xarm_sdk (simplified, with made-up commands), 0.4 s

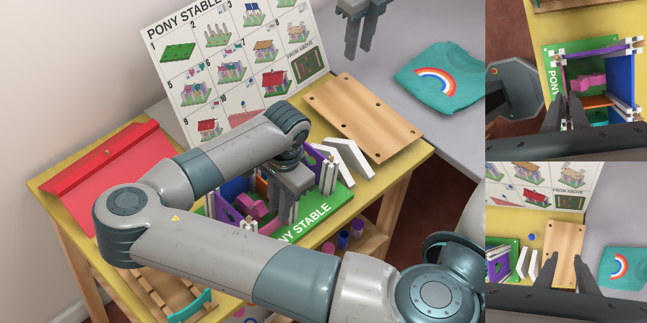R 598 -313 913, 0 0 -100, -13 -99 0, 37. L 471 74 800, 0 0 -100, 100 -7 0, 17. Base. Camera -26 666 1908, 45 -44 -78, -70 -71 0
right.set_servo_cartesian([598.3, -313.2, 913.2, 179.9, 0.1, -7.4])
right.set_gripper_position(244)
left.set_servo_cartesian([470.6, 73.9, 799.9, -180.0, -0.1, 86.1])
left.set_gripper_position(115)
base.move(0.0, 0.0, 0.0)

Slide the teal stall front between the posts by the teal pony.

right.set_servo_cartesian([598.0, -313.3, 913.4, 179.9, 0.0, -7.4])
right.set_gripper_position(248)
left.set_servo_cartesian([465.8, 125.8, 892.2, -180.0, -0.1, 85.6])
left.set_gripper_position(135)
